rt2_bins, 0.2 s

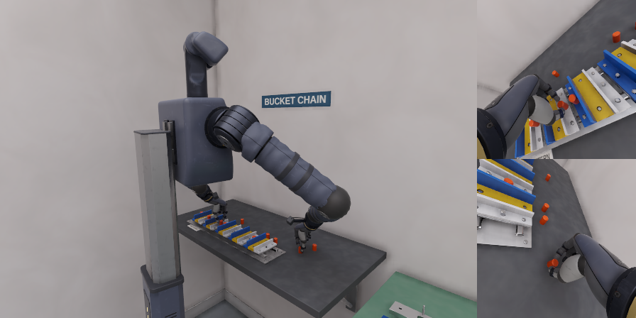R 462 -74 26, 1 2 -100, 33 95 2, 8, tips 15 31 124, 15 65 125, 6 43 74, -10 40 66, -21 39 59. L 275 307 66, 3 1 -100, -98 -19 -3, 9, tips 15 -30 124, 15 -62 126, 7 -45 64, -10 -43 57, -21 -41 52. Base. Camera -323 -890 617, 50 85 -18, 86 -51 -2

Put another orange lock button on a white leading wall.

0 128 128 128 129 128 127 247 128 130 128 128 126 128 128 128 128 128 128 128 128 128 128 131 129 133 128 128 128 209 128 131 128 128 123 127 128 129 130 128 129 130 128 130 130 128 128 128
